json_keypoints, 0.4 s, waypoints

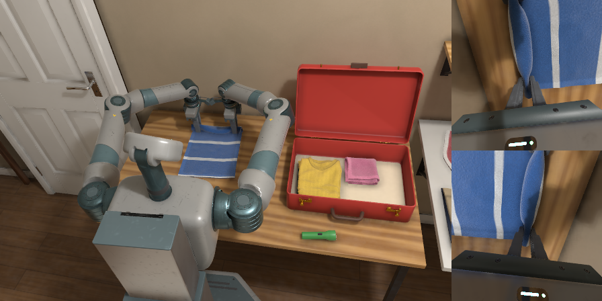R 753 -87 783, 8 -1 -100, 100 -3 8, 18. L 757 97 782, 7 1 -100, -100 2 -7, 18. Base. Camera -578 -393 2050, 67 19 -72, 15 -98 -11
{"right": {"points": [743.6, -85.4, 903.0, 734.2, -86.3, 781.9, 772.1, -87.3, 784.9]}, "left": {"points": [748.2, 96.2, 901.7, 737.9, 97.7, 780.6, 776.2, 96.8, 783.4]}, "base": [0.0, 0.0, 0.000]}

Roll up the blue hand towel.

{"right": {"points": [703.2, -84.0, 899.4, 729.9, -85.4, 781.0, 764.7, -86.3, 794.7]}, "left": {"points": [708.4, 96.2, 899.0, 733.6, 97.1, 780.1, 769.5, 96.3, 793.9]}}
